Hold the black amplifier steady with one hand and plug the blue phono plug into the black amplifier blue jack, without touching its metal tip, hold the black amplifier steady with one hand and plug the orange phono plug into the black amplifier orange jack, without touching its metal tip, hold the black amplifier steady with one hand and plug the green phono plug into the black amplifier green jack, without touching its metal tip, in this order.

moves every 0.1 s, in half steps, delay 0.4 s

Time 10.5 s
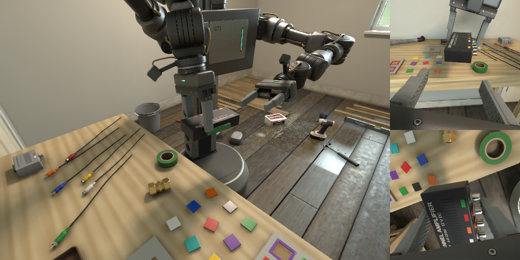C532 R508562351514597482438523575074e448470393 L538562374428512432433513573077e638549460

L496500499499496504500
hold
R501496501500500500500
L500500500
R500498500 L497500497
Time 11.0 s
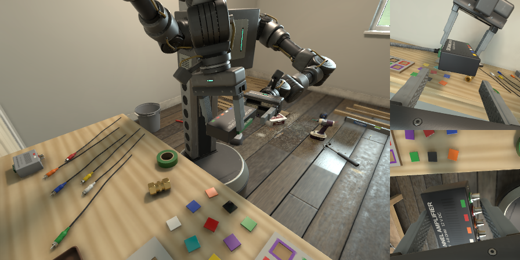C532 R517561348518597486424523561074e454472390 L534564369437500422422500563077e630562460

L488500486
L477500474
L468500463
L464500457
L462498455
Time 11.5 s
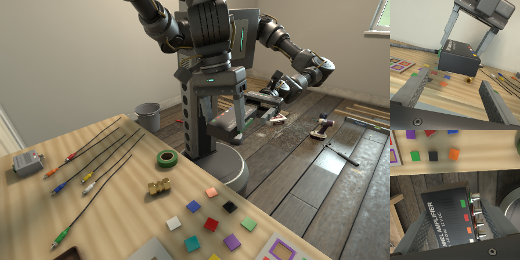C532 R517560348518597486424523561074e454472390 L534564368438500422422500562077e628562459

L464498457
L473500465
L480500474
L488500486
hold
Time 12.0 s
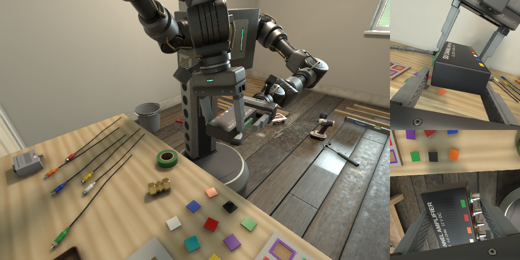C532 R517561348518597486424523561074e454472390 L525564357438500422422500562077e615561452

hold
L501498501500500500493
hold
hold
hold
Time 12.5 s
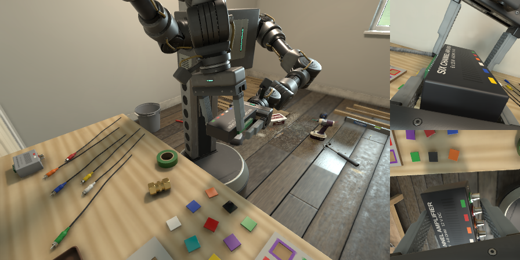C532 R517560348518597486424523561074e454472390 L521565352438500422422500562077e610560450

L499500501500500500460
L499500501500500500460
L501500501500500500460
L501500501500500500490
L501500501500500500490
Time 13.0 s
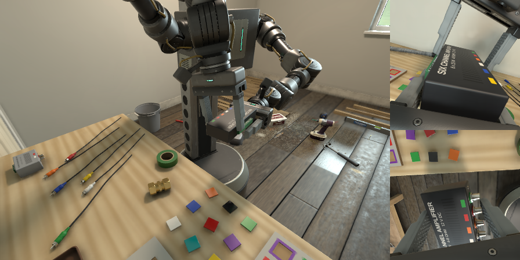C532 R517561348518597486424523561074e454472390 L521564352438500422422500562063e610560450

L500500500500500500490
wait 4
R500498503500500500510
R500498503500500500509
hold
hold
R497488503
R493466505
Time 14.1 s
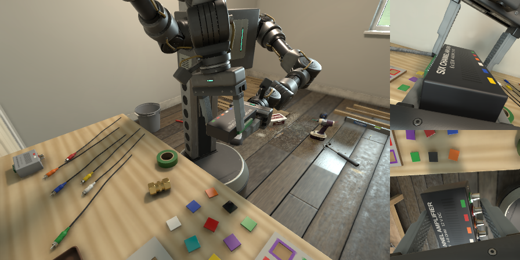C532 R517561348518597485424523561079e454472390 L521565352438500422422500562060e610560450

R479454505499498501494 L500496503
R456458504496496507500
R429474498492494512487
R402494489487492518500
R385510485484490521487
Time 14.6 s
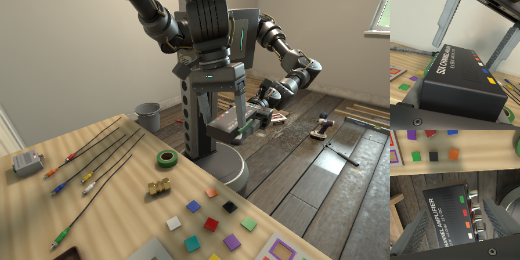C532 R515555349517597485424523560077e452469393 L521565352438500422422500562060e610560450

R380512483486488522500
R380514483484490523487e439514520
R380516483483490522500
R380522483484490521487
R383528483487492518500
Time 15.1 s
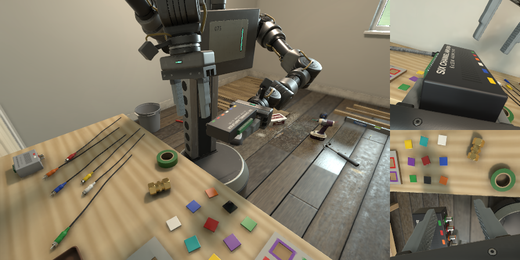C532 R492553346506597476417518553051e439467400 L521565352438500422422500562060e610560450

R386534483488492516500
R387540485489494515500
R392546486491496513500
R393554487492496512500
R396558487495496509500
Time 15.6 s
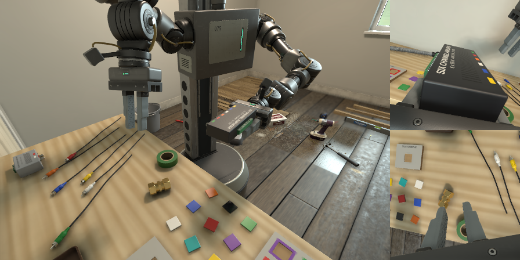C532 R460559342492593463410509543025e420476405 L521565352438500422422500562060e610560450

R399562487493496507500
R406560488493498507500
R412556490495498506500
R424546491496498504500
R446532494496500504500
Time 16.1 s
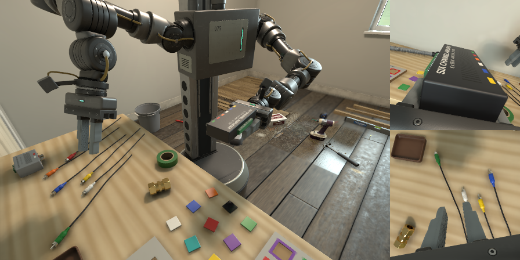C532 R428575338485589456407503537025e401495412 L521565352438500422422500562060e610560450

R466518496
R486506498
hold
hold
hold
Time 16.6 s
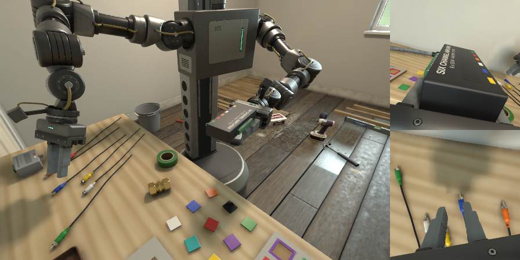C532 R412586335482587453407500536025e396501417 L521565352438500422422500562060e610560450

hold
R501498501
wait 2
R501514501
R501530501500498500500
R500534500
R500528500
R501524501
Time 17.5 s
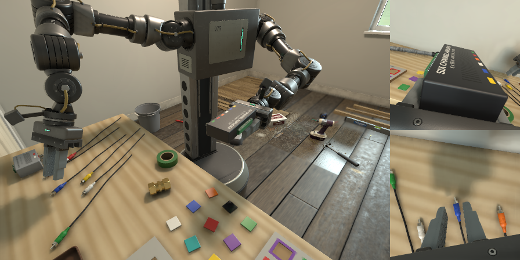C532 R411586335482586453407500537025e396502417 L521565352438500422422500562060e610560450

R501520501
R500510500
hold
hold
R500498503500500500492
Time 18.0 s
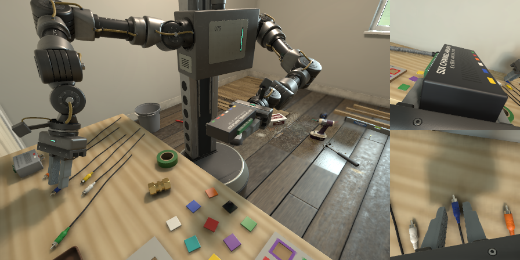C532 R411595335482587453407500536025e396507416 L521565352438500422422500562060e610560450

hold
R500500500
hold
hold
R501498501500500500483
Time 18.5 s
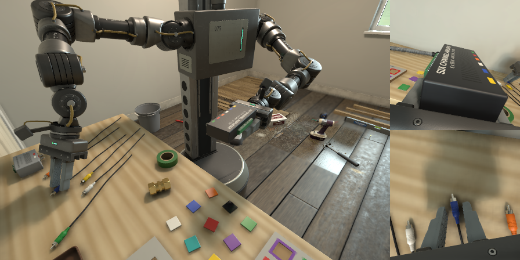C532 R411595335482587453407500536017e396507416 L521565352438500422422500562060e610560450

hold
hold
hold
hold
hold
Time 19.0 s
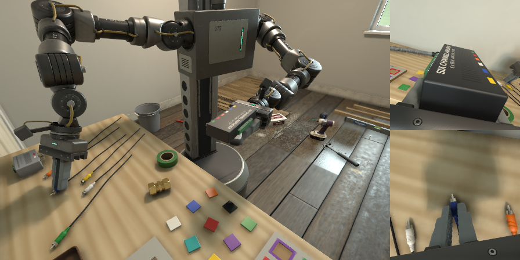C532 R411595335482587453407500536009e396507415 L521565352438500422422500562060e610560450

R506480503
R514462505500496500500
R538452515500488500500
R562450524500482500500
R582446531500478500500
R594440533500474500500
R600438536501470501500e511466499
R600440536501470501500e515464495
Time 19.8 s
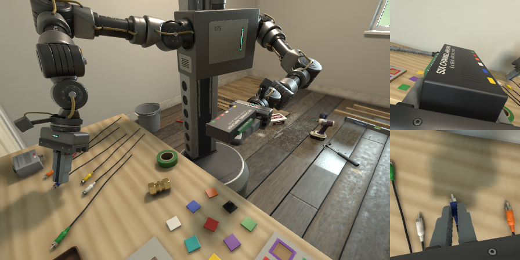C532 R419586338486586452404500528009e396501417 L521565352438500422422500562060e610560450

R602444536501468499500e519464493
R604450537501466499500
R608456538501464499500
R612460540501460499500
R615466539500458500500
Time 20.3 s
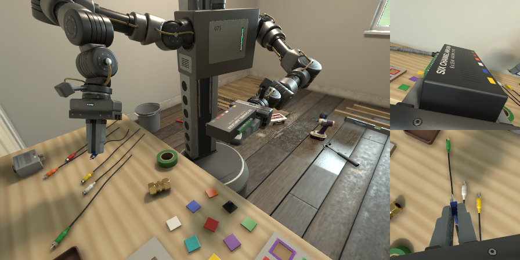C532 R442572346497586450400499505009e399492417 L521565352438500422422500562060e610560450

R617472541500456500500
R617478541501452499500
R617482544501450499500
R617484544501450499500
R617486544501452499500
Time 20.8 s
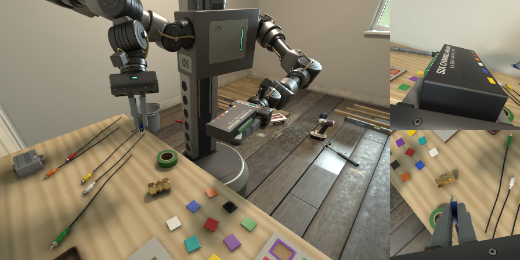C532 R475561358516586452406498466009e410479412 L521565352438500422422500562060e610560450

R603492541501456499500
R584498538501462499500
R558508520500476497500
R537518501500488497500
R519514493
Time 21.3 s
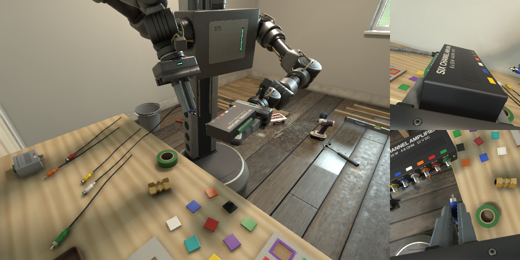C532 R502557368533587463426499432009e426469406 L521565352438500422422500562060e610560450

hold
hold
hold
hold
hold
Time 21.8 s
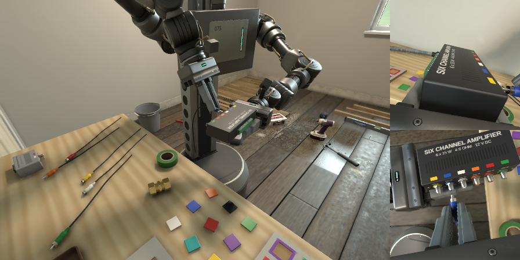C532 R513560370539587469437500422009e433469401 L521565352438500422422500562060e610560450

hold
hold
hold
hold
hold
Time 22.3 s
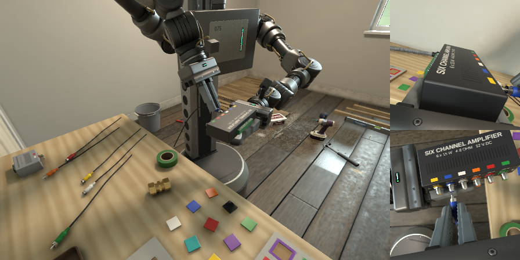C532 R513560370539587468437500422009e433469401 L521565352438500422422500562060e610560450

hold
hold
hold
hold
hold
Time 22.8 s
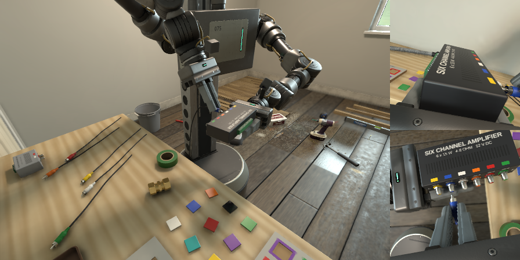C532 R513560370539587468437500422009e433469401 L521565352438500422422500562060e610560450

hold
R500498500
R501498499
R504498498
R508498497
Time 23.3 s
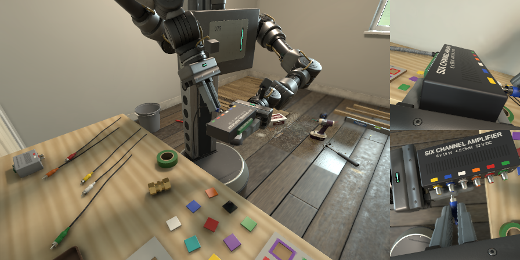C532 R513560371539587468437500422009e433469401 L521565352438500422422500562060e610560450

R508498494 L499498501
R508500494
R508500497 L494498503
R508498497
L493496505
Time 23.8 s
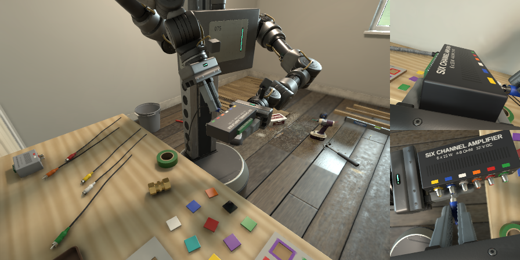C532 R514560370539587468437500422009e434469401 L521565352438500422422500562060e610560450

L493496505499502499500
R503500500
R504500498
L494498503
R504500498499500499500
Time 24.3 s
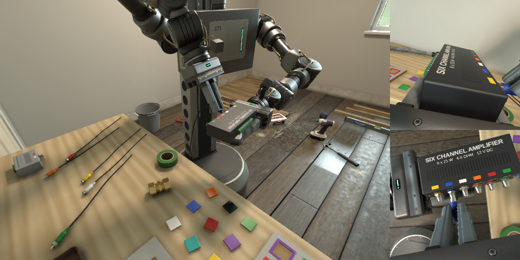C532 R515559369538587469437499422009e436468400 L521565352438500422422500562060e610560450

hold
hold
hold
hold
hold
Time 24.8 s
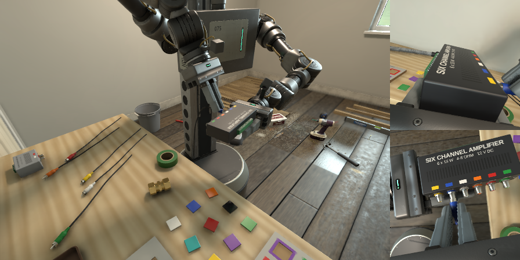C532 R516560369538587468437499422009e436468400 L521565352437500422422500563060e611560450

hold
R503498500
L493496505
R506498497 L492496506
R507500495497500497500 L488496508
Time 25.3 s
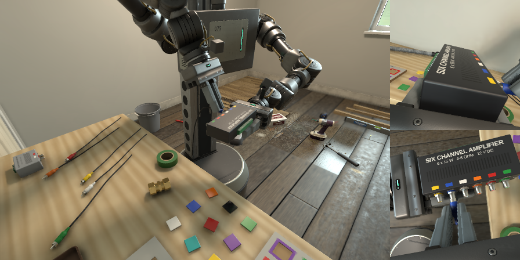C532 R516560369538587468437499422009e436468400 L521565352437500422422500563060e610560450

R508500494 L486496509
R510500495 L482496511
R511498494 L482496511497504500500
L481494512
R511500494497498494500
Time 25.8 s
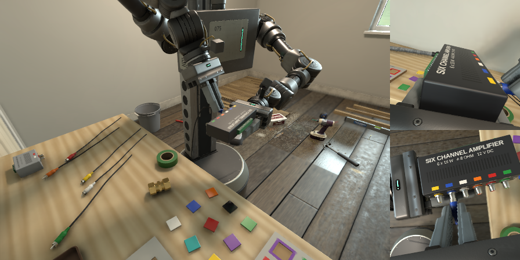C532 R516560368538587468437499422009e436468400 L521565352438500422422500562060e610560450

R511500494
R510498492498500496500
R512498492
R512498492497500497500
L486496509
